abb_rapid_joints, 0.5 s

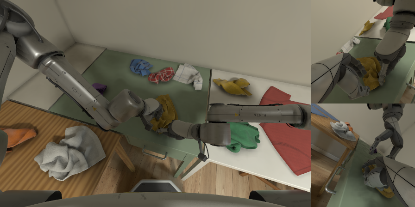R joints 45 61 -77 132 -154 34 -141, 379 -72 783, 12 21 -97, 47 85 24, 0, tips 27 86 102, 31 119 131, 5 43 70, -11 41 64. L joints 93 41 -124 138 13 -57 110, 430 10 857, -3 2 -100, -77 63 4, 35, tips 14 -25 134, 25 -76 136, 6 -76 136, -11 -77 131. Torso joints 699. Base. Head 0 53. Camera 129 -1 1388, 59 0 -80, 0 -100 0
T_ROB_R: MoveAbsJ [45.1,60.9,-76.7,131.8,-154.4,34.1,-140.6], vmax, fine, tool0;
T_ROB_R: g_MoveTo 0.0;
T_ROB_R: Set_thumb [27.3,85.7,101.7];
T_ROB_R: Set_index [31.3,118.7,131.2];
T_ROB_R: Set_middle [5.4,42.9,70.2];
T_ROB_R: Set_ring [-11.0,40.5,63.7];
T_ROB_L: MoveAbsJ [92.5,41.3,-123.6,138.5,13.1,-57.0,109.9], vmax, fine, tool0;
T_ROB_L: g_MoveTo 34.8;
T_ROB_L: Set_thumb [14.4,-25.3,133.7];
T_ROB_L: Set_index [25.0,-76.2,135.6];
T_ROB_L: Set_middle [6.3,-76.3,135.7];
T_ROB_L: Set_ring [-11.3,-76.6,131.0];
Set_torso [698.6];
Set_base [0.0,0.0,0.0];
Set_head [0.0,53.3];

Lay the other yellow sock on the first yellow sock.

T_ROB_R: MoveAbsJ [45.0,60.8,-76.7,131.7,-154.5,34.1,-140.6], vmax, fine, tool0;
T_ROB_R: Set_thumb [27.1,85.3,102.3];
T_ROB_R: Set_index [31.9,118.3,130.5];
T_ROB_R: Set_middle [5.5,42.9,69.0];
T_ROB_R: Set_ring [-11.0,40.6,63.6];
T_ROB_L: MoveAbsJ [76.6,44.3,-125.5,136.7,-19.4,-67.5,114.1], vmax, fine, tool0;
T_ROB_L: g_MoveTo 35.1;
T_ROB_L: Set_thumb [14.4,-24.8,133.7];
T_ROB_L: Set_index [25.2,-76.2,135.6];
T_ROB_L: Set_middle [6.3,-76.4,135.6];
Set_torso [699.5];
Set_base [0.1,0.0,0.0];
Set_head [0.1,53.4];
